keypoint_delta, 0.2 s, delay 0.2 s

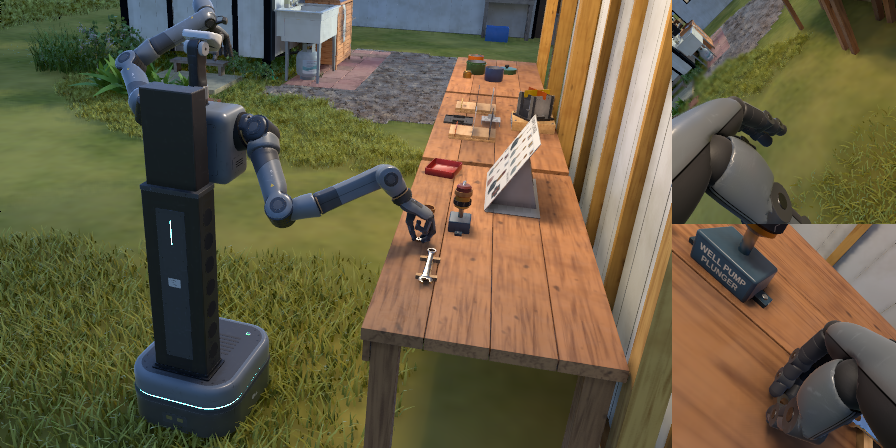R 294 852 1838, 1 100 -1, 99 -1 -14, 9, tips 17 33 124, 24 56 125, 6 61 124, -14 43 57. L -448 466 2688, 0 100 0, -30 0 -95, 96, tips 17 13 122, 29 -106 123, 6 -107 125, -18 -107 121. Base. Camera 1719, 2 41 91, 100 -4 0

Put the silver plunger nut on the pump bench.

R500500500494501501507501499t500496500i501504500m500504500r500499500 L500500500 B500500500
